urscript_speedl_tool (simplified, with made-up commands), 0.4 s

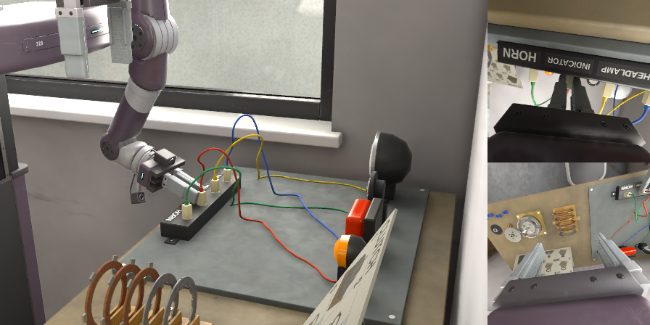R -189 137 779, 0 100 0, 34 0 94, 94. L -104 479 1139, 80 33 -51, 54 0 84, 14. Base. Camera 531, 0 34 94, 100 1 0

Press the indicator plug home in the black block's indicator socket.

right: speedl(in_tool([0.001, -0.001, 0.000, 0.00, 0.00, 0.00]), a=5)
right: rq_move(0)
left: speedl(in_tool([0.000, 0.000, 0.000, -0.01, 0.00, 0.01]), a=5)
left: rq_move(169)
set_base([0.000, 0.000, 0.000])
